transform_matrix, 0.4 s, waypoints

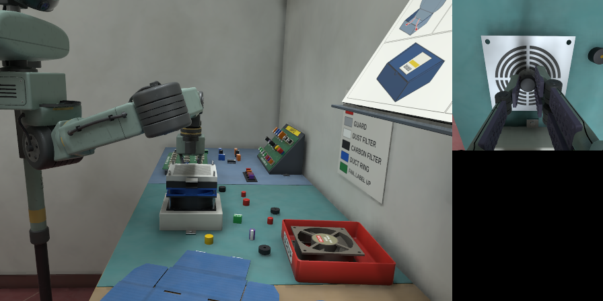R 556 171 41, 0 0 -100, 100 1 0, 20. Base. Camera 592 -880 366, 7 98 -21, 100 -6 3
matrix: -0.008 1.000 -0.003 0.556 1.000 0.008 0.005 0.171 0.005 -0.003 -1.000 0.041; gripper: 0.020
base: 0.000 0.000 0.000

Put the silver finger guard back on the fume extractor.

matrix: -0.008 1.000 -0.002 0.557 1.000 0.008 0.003 0.147 0.003 -0.002 -1.000 0.170; gripper: 0.010
